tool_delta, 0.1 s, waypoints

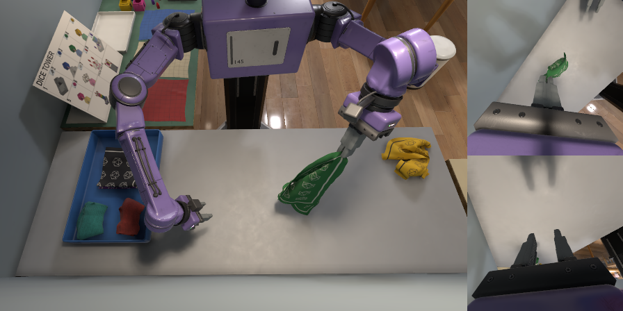R -108 827 175, 42 88 22, -53 4 85, 37. L 246 501 243, -14 93 -35, -47 25 85, 2. Base. Camera 1757, -1 91 42, 100 1 0

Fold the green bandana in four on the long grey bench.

R494520502505482509500 L513518499499501504500 B500500500
